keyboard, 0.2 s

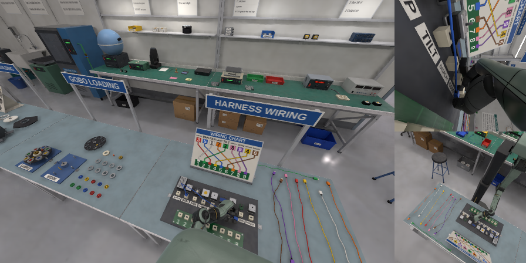R 222 917 267, 68 67 -31, 47 -7 88, 10, tips 19 35 148, 21 76 150, 8 53 90, -13 48 80. Base. Head -68 42. Camera 1740, 0 67 74, 100 0 0

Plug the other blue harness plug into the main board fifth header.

> x5 thumb 0 5 1 index 0 -4 1
